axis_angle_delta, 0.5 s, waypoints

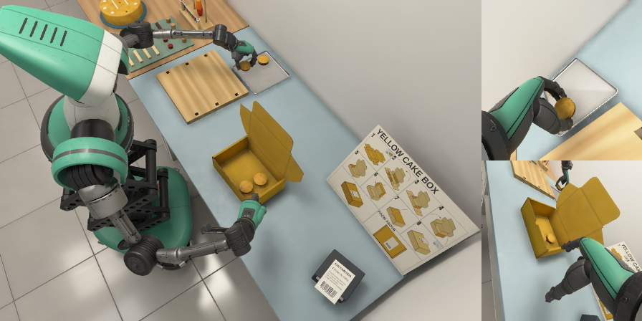R 492 -340 910, 18 8 -98, 34 93 14, 96, tips 15 -12 123, 23 104 125, 6 106 125, -10 40 66, -21 39 60. L 592 393 833, 2 1 -100, -96 -28 -2, 44, tips 15 -13 124, 24 -71 125, 6 -72 125, -10 -42 57, -22 -41 52. Base. Camera 411 -706 1965, 7 48 -88, 99 -15 -1

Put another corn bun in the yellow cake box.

right position: -0.1 0.0 0.0; thumb: 0.0 0.0 0.0; index: 0.0 0.2 0.0; middle: 0.0 0.0 0.0; ring: 0.0 0.0 0.1; little: 0.0 0.0 0.0
left position: -8.6 -12.1 4.1; rotation: 0.02 -0.10 -0.99 13.0; gripper: 2.8; thumb: 0.0 -0.8 -0.1; index: 0.0 0.4 -0.1; middle: 0.0 0.4 -0.1; ring: -0.1 0.0 0.0; little: 0.1 0.1 0.1
base: 0.0 0.0 0.0
